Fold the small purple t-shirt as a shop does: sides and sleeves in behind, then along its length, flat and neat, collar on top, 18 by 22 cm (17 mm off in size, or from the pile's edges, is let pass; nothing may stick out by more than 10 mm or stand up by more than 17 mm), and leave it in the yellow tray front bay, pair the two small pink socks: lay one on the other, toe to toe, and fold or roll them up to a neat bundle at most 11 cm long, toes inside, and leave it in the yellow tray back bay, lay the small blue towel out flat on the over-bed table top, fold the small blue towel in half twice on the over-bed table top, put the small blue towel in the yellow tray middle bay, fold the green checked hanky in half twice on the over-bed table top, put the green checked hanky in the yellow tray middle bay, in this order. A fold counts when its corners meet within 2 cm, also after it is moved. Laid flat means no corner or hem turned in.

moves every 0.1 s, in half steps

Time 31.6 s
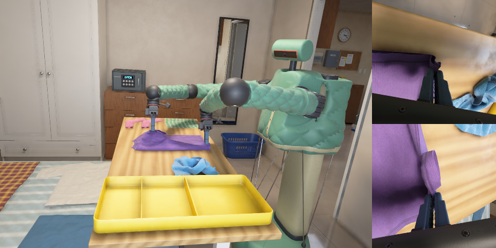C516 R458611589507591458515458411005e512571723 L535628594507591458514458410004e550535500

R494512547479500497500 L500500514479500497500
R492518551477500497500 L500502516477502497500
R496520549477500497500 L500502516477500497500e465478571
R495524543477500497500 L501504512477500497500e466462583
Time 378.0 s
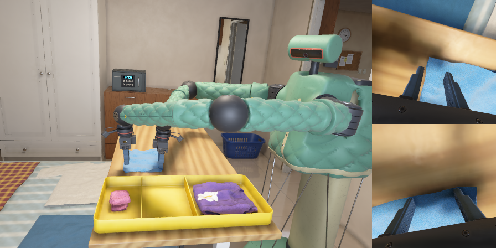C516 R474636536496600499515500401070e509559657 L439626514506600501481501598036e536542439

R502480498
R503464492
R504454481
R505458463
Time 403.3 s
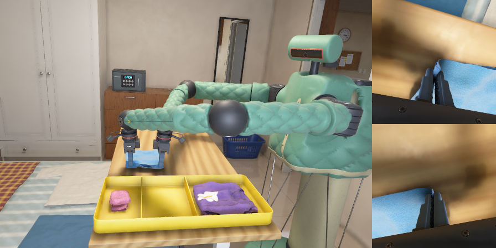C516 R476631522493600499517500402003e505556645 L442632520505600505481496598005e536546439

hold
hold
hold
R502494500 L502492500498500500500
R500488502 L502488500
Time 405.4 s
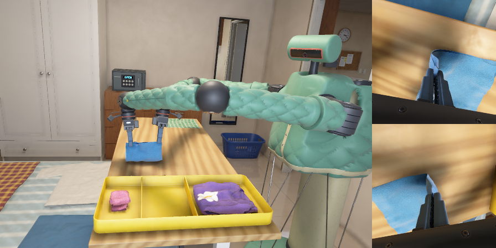C516 R471612544494596474521476405003e516553676 L438616538514597479482524595004e527536469

Le492510531
R502496500 L502498500498500500500
hold
hold
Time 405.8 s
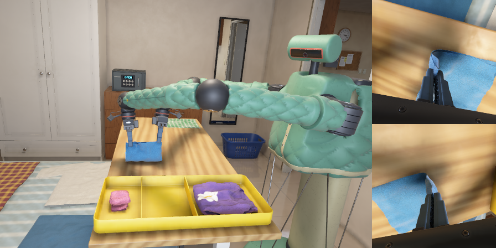C516 R471611545494597475521476405003e516554677 L438616539514596478482525595004e526535471

hold
hold
R503498496
R503496496 L503496496
R504496498
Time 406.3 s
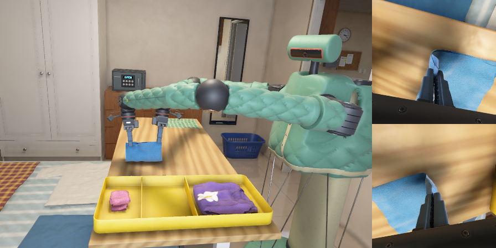C516 R471611544494597475521476405003e516554677 L438617538514596478482525595004e526535471

hold
hold
R502498502 L502498502
R502500504498498500500 L502500504
R501502510496496500500 L501500508498498498500
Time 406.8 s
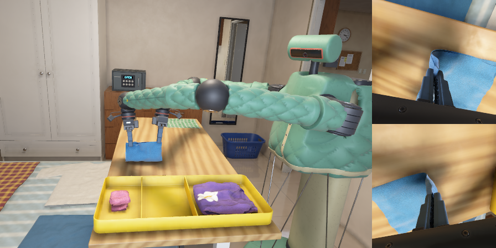C516 R471612545494596474521476405003e517554678 L438617539514596478482525595004e526535471

R502502518496496500500 L501502512494498499500
R499506526494494499500 L500506518492498499500
R498510531492494499500 L501506520492498499500
R498514531492496497500 L501508522492498499500
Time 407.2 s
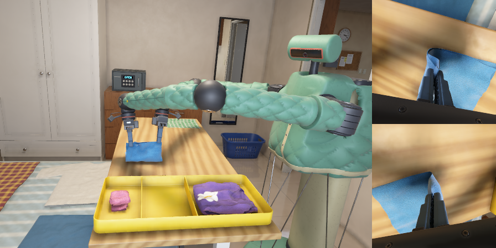C516 R470614550496595469525471408003e520557684 L438619543516595473481530594004e525537478

R500514528492496497500 L498510518492498499500
R497516527492498499500 L498512518492500497500
R495518525492500499500 L498514516492500497500
R495522525492500497500 L498516518490502499500
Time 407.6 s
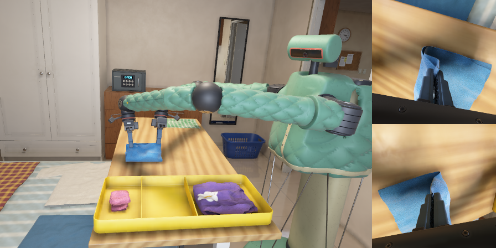C516 R469618556498593463526465410003e524561691 L437622548518593467481536591004e524540487

R495520525492498497500 L498514516490502499500
R495520525492498497500 L498514518492502497500
R495520525492500497500e514520518 L496514517492502497500
R495518525492500499500 L498514516490502499500
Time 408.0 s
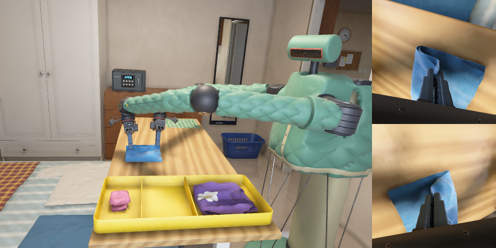C516 R467623562500590457526458413003e528565696 L435626552519590461483543589004e523544496

R497518527492500499500 L498514516490502499500
R496516529492500497500 L498512516492500499500
R494516529494498497500 L498512518494500499500
R495512523494500499500 L498510514494502499500
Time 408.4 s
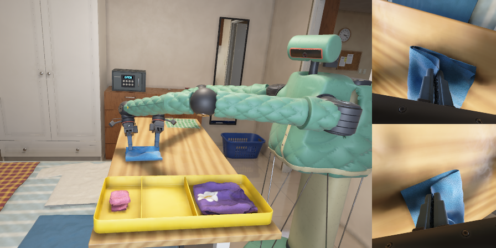C516 R466627569502588452525453416003e533569701 L434629556520587455484548586004e523548506

R498508518496500500500 L500508512
R500504512e502512500 L501502506498500500500e505530558
R501502506e497510494 L502498502498500500500
Re495506493 L502496500
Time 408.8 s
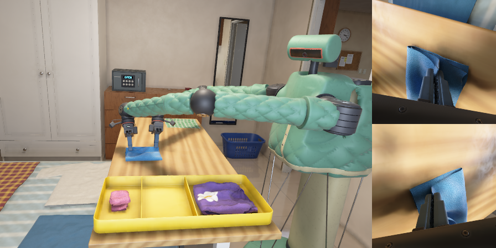C516 R465629572502587450526451417003e535570703 L434631558520586453485550585004e523550511

hold
hold
hold
R503502506 L504498500
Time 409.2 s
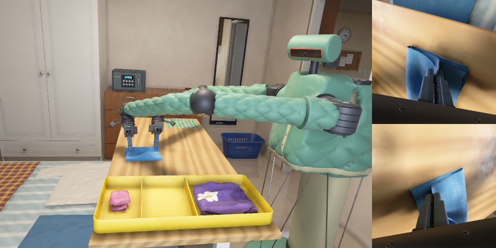C516 R465630572502587450526451416003e535570703 L433631559520586453485550585004e523550512

R501508512 L502500502
R500510512 L502502504
R499510510 L502502504
R501506506
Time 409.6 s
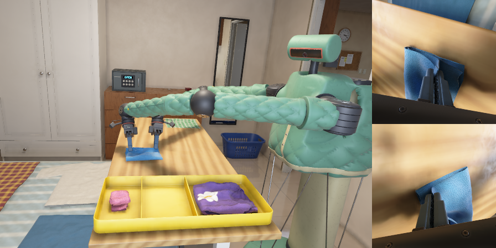C516 R464632575502587450525451416003e536571705 L433632560520586453485550585004e523551513

hold
hold
hold
L502494498500500500518
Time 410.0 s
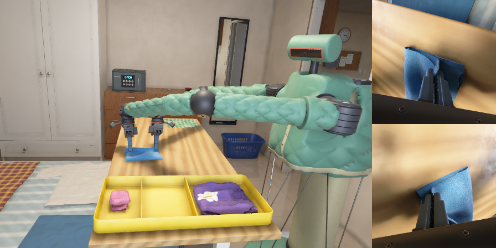C516 R464632575502587450526451417003e536571705 L433632560520586453485550585004e523551513

hold
L504492498
R502498498500500500500 L504488501
L502480504504500501500
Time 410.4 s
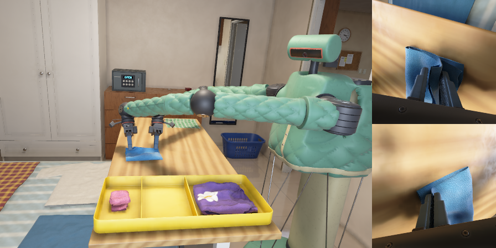C516 R464633575502586450525451417003e536571705 L433630560520586453485550585022e523551514

L501478508508498503500
L501474506517498504500
L503476508525498505500
L502476500531496508500
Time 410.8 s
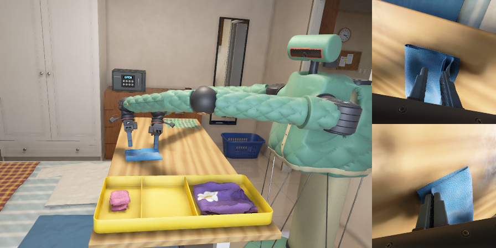C516 R464633575502586450525451417003e536571705 L433626562518592466482537591022e523547507

L504480498533496510500
L503484492535494510500e500504436
L505490489535496510500e502508433
L505492489533496508500
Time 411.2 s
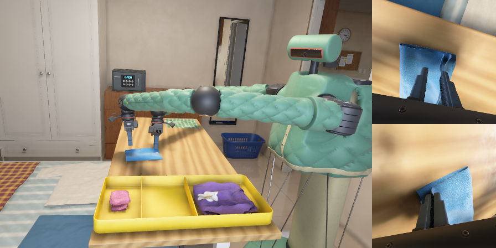C516 R464633575502586450525451417003e536571705 L433623561511599491477511597022e523544487

L507496489529496506500
L505496493517498504500
hold
hold
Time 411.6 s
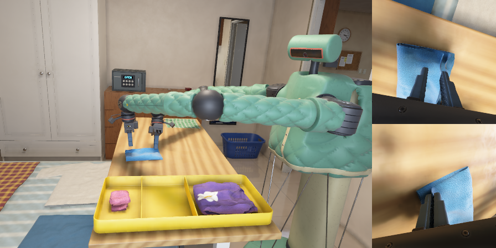C516 R464633575502586450525451417003e536571705 L433623560509600501476501597022e524545478

hold
L499504490502498504490
L494514485503496508500
L492522481503496508500
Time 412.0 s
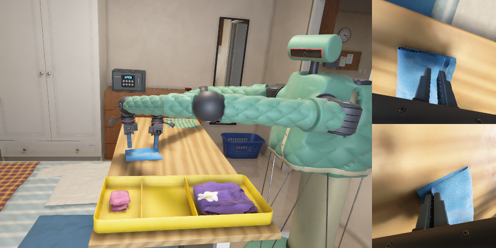C516 R464633575502586450525451417003e536571705 L432625558505600503474499597012e525546475

L490528487505500507500
L493532491505500505500
L497528494503500506500e496530515
L500520496e496522519
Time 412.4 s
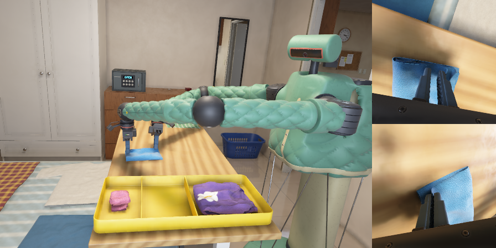C516 R464633575502586450525451417003e536571705 L430632557501600505474495596012e525550473

L504516498e497522521
L504510500
L502506498
L504506498
